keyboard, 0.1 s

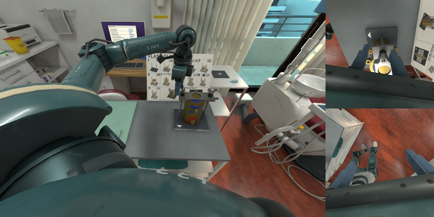R 455 62 -29, 0 100 0, 74 0 -67, 110. L 74 314 440, 0 100 -1, 35 0 94, 46. Base. Head 42 45. Camera 538, 0 71 71, 100 0 0

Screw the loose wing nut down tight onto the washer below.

L> d6 w1 q2 x12
